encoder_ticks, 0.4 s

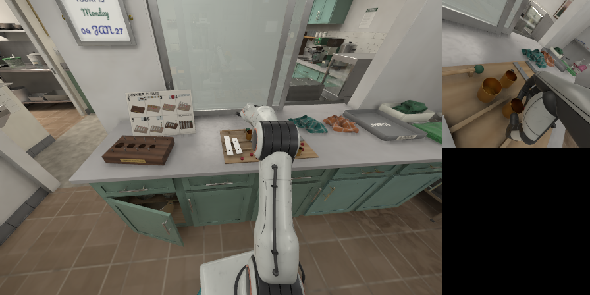R joints 15 36 76 -56 58 58, 749 -281 964, 1 -3 -100, 39 -92 3, 19, tips 24 37 154, 24 95 156, 9 62 98, -14 57 87, -30 57 78. Torso joints 486. Base. Camera 26 137 1563, 75 -17 -64, -21 -98 0
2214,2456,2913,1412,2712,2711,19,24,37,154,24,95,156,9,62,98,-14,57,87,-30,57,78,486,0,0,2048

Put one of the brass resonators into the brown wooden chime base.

2214,2450,2907,1415,2723,2698,5,24,42,153,25,89,154,9,62,92,-15,58,82,-30,58,74,486,0,0,2048
